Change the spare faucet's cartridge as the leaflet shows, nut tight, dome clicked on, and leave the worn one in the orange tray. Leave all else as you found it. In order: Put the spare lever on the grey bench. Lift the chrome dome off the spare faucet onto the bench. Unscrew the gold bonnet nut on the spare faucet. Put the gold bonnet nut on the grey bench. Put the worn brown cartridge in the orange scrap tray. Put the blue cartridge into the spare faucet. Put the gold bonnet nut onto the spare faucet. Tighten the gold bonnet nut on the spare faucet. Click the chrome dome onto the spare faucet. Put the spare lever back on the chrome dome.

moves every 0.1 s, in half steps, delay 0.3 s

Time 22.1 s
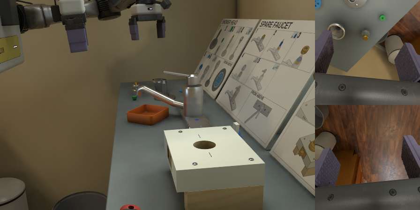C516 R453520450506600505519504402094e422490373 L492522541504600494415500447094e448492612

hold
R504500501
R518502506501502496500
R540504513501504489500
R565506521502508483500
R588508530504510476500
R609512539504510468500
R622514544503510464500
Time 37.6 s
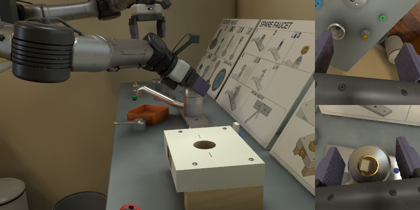C516 R527554480571563531540500409078e449516398 L492522541504600494415500447094e448492612

R500498500500500500460
R500500500500500500490
R500500500500500500490
R500500500500500500490
hold
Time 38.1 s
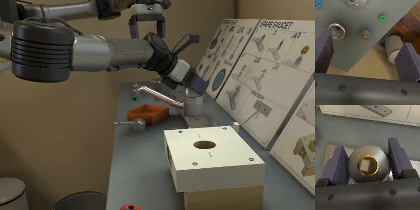C516 R527554480571563531541500409058e449516397 L492522541504600494415500447094e448492612

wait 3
R500482500
R500464500
R500450500
R500444500e504470499
R501442498e500464494
R506448490500502500500e498468492
R517474467500504500500e493484489
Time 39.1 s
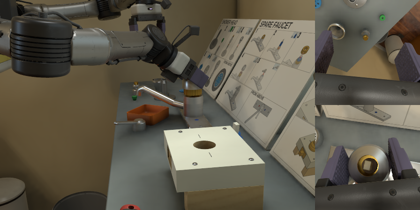C516 R527548479571563531541500409058e449513397 L492522541504600494415500447094e448492612

R531504441500508500500e485498481
R540528422500510500500e480508476
R546538412500510500500e480512478
R548544410500510500500e481516480
R544550413500512500500e489518490
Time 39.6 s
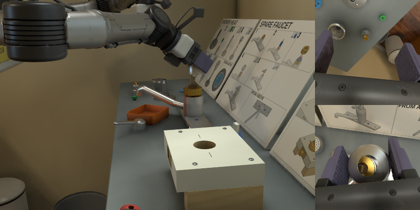C516 R532539470572563528537500407058e447508393 L492522541504600494415500447094e448492612

R540562422500510500500e493522496
R534574438500508498500e496528501
R521578460500506498500e500532506
R511570479
R506558490
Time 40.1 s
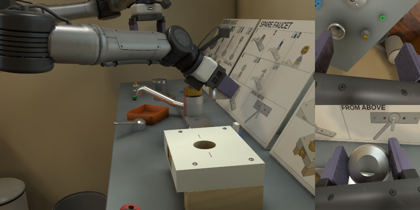C516 R544551449574563522529500404058e444511390 L492522541504600494415500447094e448492612

R501548496
R500532500
R500518500
R500508500
hold
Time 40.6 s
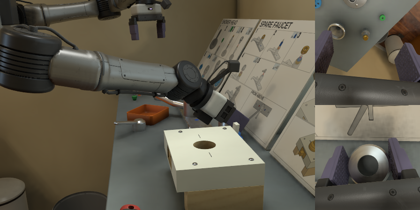C516 R547569443575562520526500403058e444520393 L492522541504600494415500447094e448492612

hold
R500500500500500500519
hold
hold
hold
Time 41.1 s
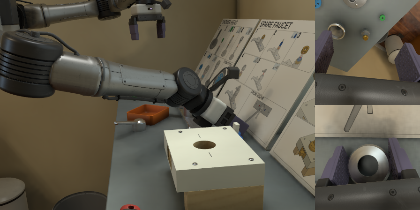C516 R547572443576562520526500403058e444521393 L492522541504600494415500447094e448492612

hold
hold
R500496500
R500482500
R500466500500502502500
R499452502503502503500
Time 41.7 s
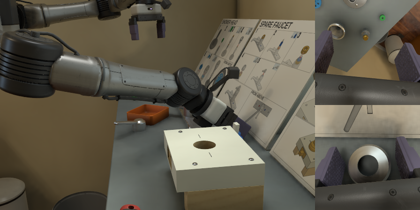C516 R547572443576562520526500403077e444521393 L492522541504600494415500447094e448492612

R496446507508506506491
R488444517521522519500e506470499
R481446532535540533500e515470509
R476458543544556543500e522480521
R469476549547568550500e526490531
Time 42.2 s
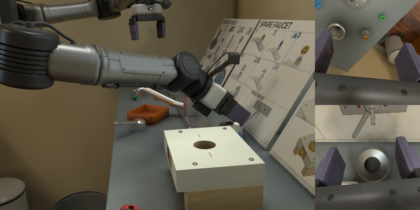C516 R546562444574564520524503403077e444517391 L492522541504600494415500447094e448492612

R465482552546576551500e530488536
R467484551541580548500
R467480551534582547500
R467480551530584546500
R467482549523588544500
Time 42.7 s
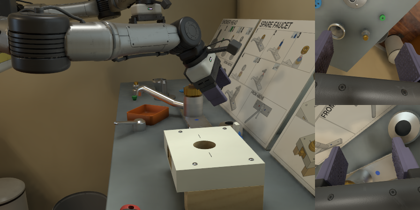C516 R539552455554583514462538416068e450511397 L492523541504600494415500447094e448492612

R465482550517592543500
R465482550510592541500
R469486549505588536500
R474512537501572529500
R482538525499552521500
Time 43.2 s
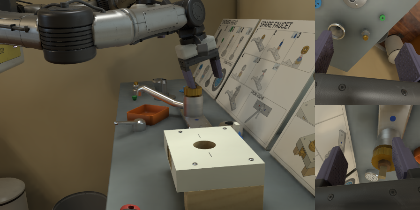C516 R529546470519598505402519493068e461509415 L492522541504600494415500447094e448492612

R489550513499528511500
R495546505
R500534500500502500500
R502520500500500500460
R502508500500500500460
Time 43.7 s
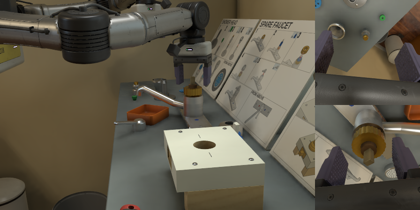C516 R523553478500600500409500541068e463513422 L492522541504600494415500447094e448492612

R500502500500500500460
hold
hold
R500500500500500500460
R502500500500500500460
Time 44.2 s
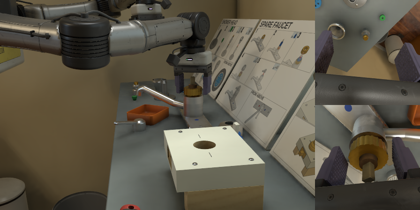C516 R523557478500600500409500542063e463514423 L492522541504600494415500447094e448492612

R502500500500500500490
R502500500500500500490
R502500500500500500490
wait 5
R500500500500454500500
R500500500500410500500
R500500500500394500500
R500500500500392500500
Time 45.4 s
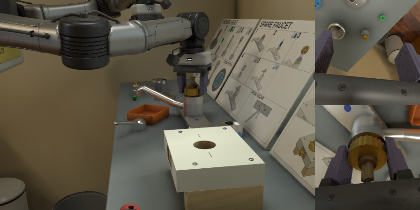C516 R523557478500600500409500542051e463514423 L492522541504600494415500447094e448492612

R500500500500392500500
R500500500500392500500
R500500500500394500500
R502500500500394500500
R502500500500392500500
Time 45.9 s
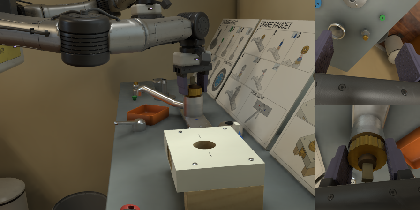C516 R523557478500600500413500451051e463513422 L492522541504600494415500447094e448492612

R502500500500392500500
R502500500500392500500
R502500501500394500500e500490500
R502500501500392500500
R500500502500392500500
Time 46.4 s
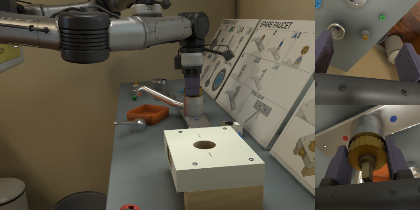C516 R523557478500600500506500400051e463511422 L492522541504600494415500447094e448492612

R500500502500392500500
R500500502500392500500
R500500502500392500500
R500500502500392500500
R500500502500392500500
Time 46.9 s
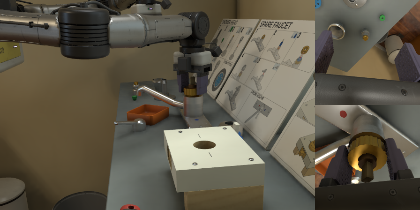C516 R523557478500600500583500444051e463510422 L492522541504600494415500447094e448492612

R500500502500392500500
R500500502500392500500
R500500502500394500500
R500500502500394500500
R500500502500392500500
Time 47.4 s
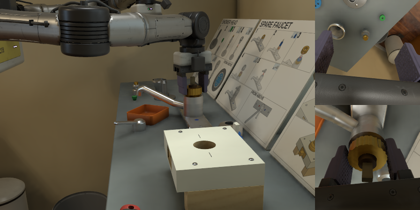C516 R523557478500600500586500550051e464508422 L492522541504600494415500447094e448492612

R500500502500392500500
R500500502500392500510
R500500500500392500500
R500500500500400500500
R500500500500438500500
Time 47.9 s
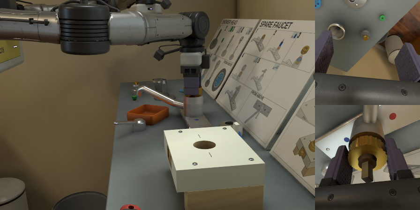C516 R523557478500600500503500600051e464508422 L492522541504600494415500447094e448492612

R500500500500486500500
R500500500500542500500
R500500500500584500500
R500500500500602500500
R500500500500606500500
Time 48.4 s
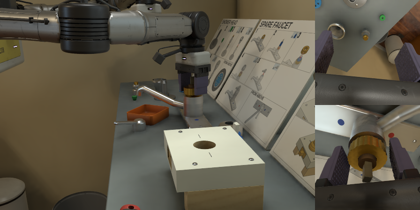C516 R523557478500600500449500586061e464507422 L492522541504600494415500447094e448492612

R500500500500608500500
R500500500500608500500
R500500500500608500500e500498500
R500500500500606500500
R500500500500606500500
